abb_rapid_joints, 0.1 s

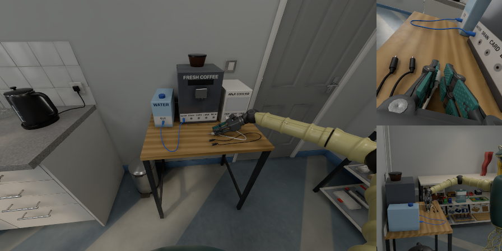R joints 91 56 80 92 149 52 -77, 803 -180 35, 4 87 -50, 100 -4 0, 15. Torso joints 526. Camera 138 0 542, 82 0 -57, 1 -100 0
MoveAbsJ [91.3,55.9,80.1,92.5,149.1,52.0,-77.0], vmax, fine, tool0;
g_MoveTo 14.6;
Set_torso [526.0];

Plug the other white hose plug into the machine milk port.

MoveAbsJ [92.8,56.9,79.8,94.2,148.3,49.6,-74.4], vmax, fine, tool0;
g_MoveTo 0.0;
